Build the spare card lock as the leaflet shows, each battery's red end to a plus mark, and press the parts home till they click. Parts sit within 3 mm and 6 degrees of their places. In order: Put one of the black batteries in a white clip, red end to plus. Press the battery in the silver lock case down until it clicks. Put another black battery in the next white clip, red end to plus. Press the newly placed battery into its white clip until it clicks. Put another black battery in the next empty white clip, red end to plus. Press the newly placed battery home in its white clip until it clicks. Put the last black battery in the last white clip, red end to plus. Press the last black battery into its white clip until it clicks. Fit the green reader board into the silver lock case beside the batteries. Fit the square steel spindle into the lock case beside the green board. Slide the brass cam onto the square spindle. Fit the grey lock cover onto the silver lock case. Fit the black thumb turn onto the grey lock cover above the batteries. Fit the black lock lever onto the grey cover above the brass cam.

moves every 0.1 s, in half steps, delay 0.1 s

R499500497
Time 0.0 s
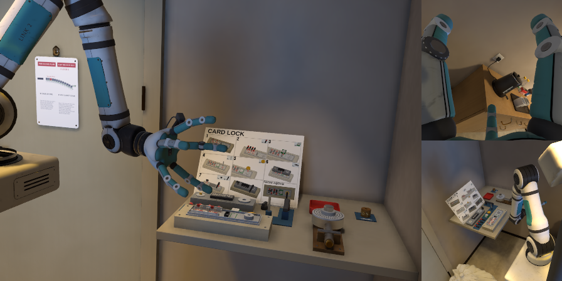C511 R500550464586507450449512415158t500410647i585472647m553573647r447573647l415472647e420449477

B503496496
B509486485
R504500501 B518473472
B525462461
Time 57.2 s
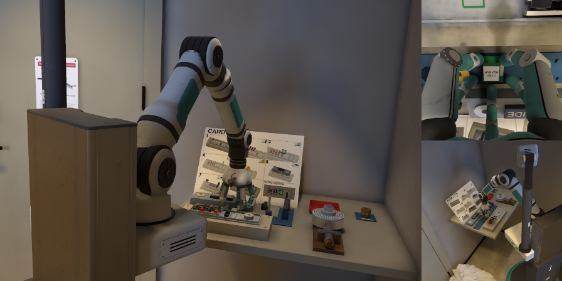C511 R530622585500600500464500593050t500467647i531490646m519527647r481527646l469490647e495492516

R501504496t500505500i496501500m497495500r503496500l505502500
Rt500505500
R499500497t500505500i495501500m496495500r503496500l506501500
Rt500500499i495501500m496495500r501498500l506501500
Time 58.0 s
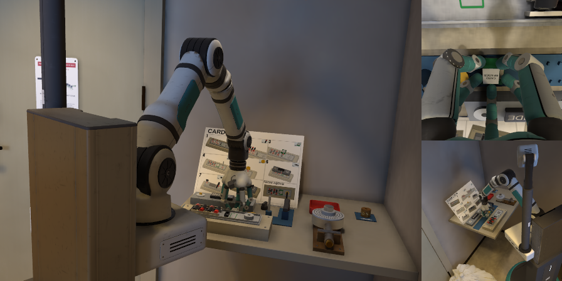C511 R530623585500600500464500593040t500471646i523492647m514520647r482524646l478493647e496493516

Rt500506498i491503495m492489495r507490496l511504494
Rt500511495i485505491m488483490r511485492l517506490
Rt500511495i484506491m487483489r512484491l519507489
hold
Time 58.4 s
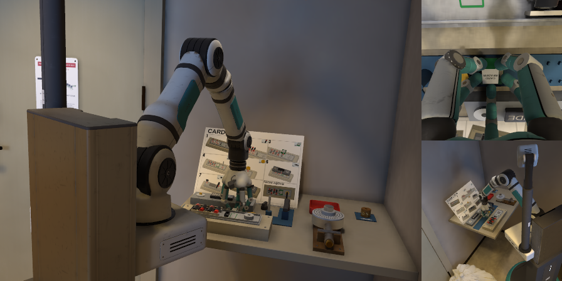C511 R530624585500600500464500593035t500475644i521491645m515518647r482523647l478491647e496493516

R501496496t500504498i490505495m490488492r509489493l514506492
R501486498t500503499m490488493r509489494
R499470496
R497448489
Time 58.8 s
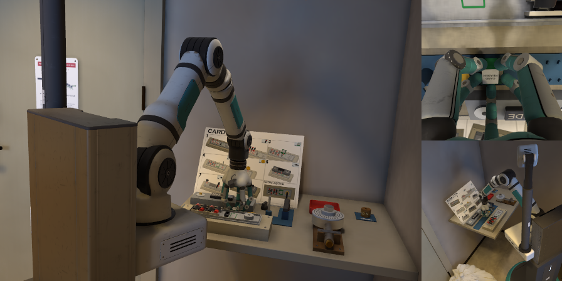C511 R530622585500600500464500593035t500475644i521491645m514518647r482523647l478491647e496492516

R496434473l514506493
R491438444
R486456417500498500500
R482476401
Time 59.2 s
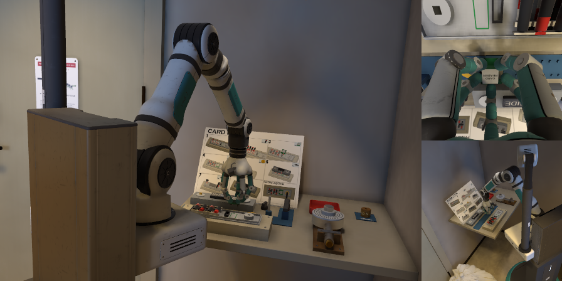C511 R528610576500600500464500593035t500475645i521491645m514518647r482523647l478491647e492485507

R483492399t500505498i489506495m489487492r510488493l515507492
R488498422t500504499i491505496m490489493r509490494l514506493
R493498451497498501500t500504498i490505495
R497500478
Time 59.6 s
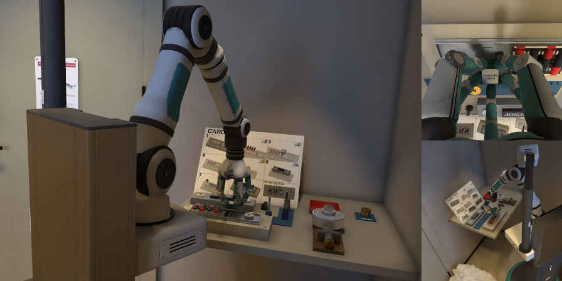C511 R525608558501600500463500593035t500475645i521491646m514518647r482523647l478491647e487476494

R499500491
hold
hold
R498502499502500501500
R498508499504500501500
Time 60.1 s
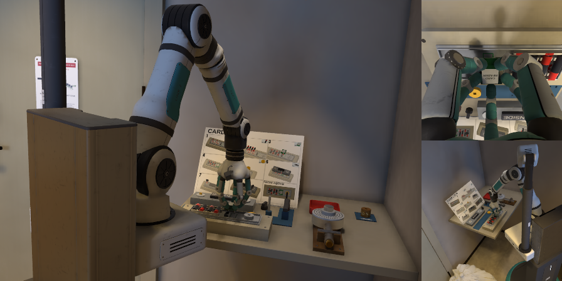C511 R525608557500600499463501593035t500475644i521491645m514518647r482523647l478491647e487476493

R496512499
R499510497502500501500
R499510497
R499510496
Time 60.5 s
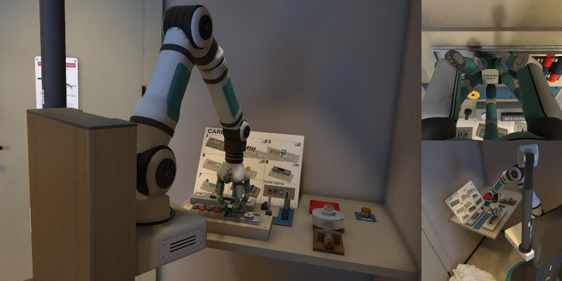C511 R524610557499600501463499593035t500475644i521491645m514518647r482523647l478491647e488476494

R499510497
R501508498
R501506498m490488492r510489493l515506492
hold
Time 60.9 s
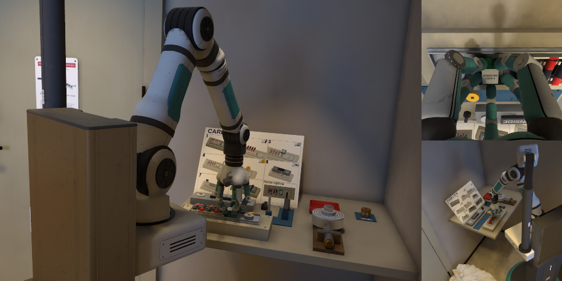C511 R524613557499600501463499593035t500475644i521491645m514518647r482523647l478491647e488477495

hold
R499506497r509490494l514506493
R499514496
R499520496t500505498r510489494l515507492
R499524496t500506498i488506494m489487491r511487493l516507491
